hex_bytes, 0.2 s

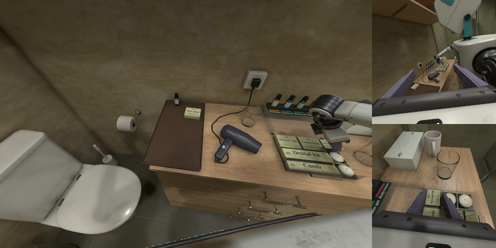R 612 444 301, 69 73 -2, -14 10 -98, 51. L -282 106 54, 94 7 35, 34 9 -94, 128. Base. Camera 489, 0 74 67, 100 0 0

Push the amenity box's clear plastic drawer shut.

8B580F7238377DA7C29A6800800800800800800000800800800
